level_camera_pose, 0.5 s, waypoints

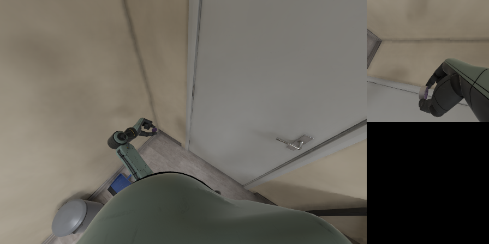R -197 670 460, 72 64 26, -34 0 94, 19, tips 20 29 148, 20 81 150, 8 54 76, -13 52 67. Base. Head -20 52. Camera 1635, 0 79 62, 100 0 0
R451667365572564526466500594019t500500500i500500500m500500500r500500500 B500500500 E500500

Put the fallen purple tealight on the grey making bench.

R451667365572564526466500594004t500507499i501493498m500499501 B473500500
